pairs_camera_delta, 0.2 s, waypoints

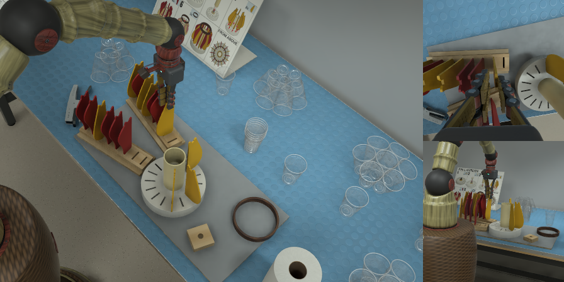R -137 -124 1378, -9 58 81, 57 70 -44, 14. Base. Camera 2096, 9 -58 -81

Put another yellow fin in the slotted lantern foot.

position x=+1 y=+0 z=+0 grip=-14 | base forward=+1 left=+0 turn_left=+0.0
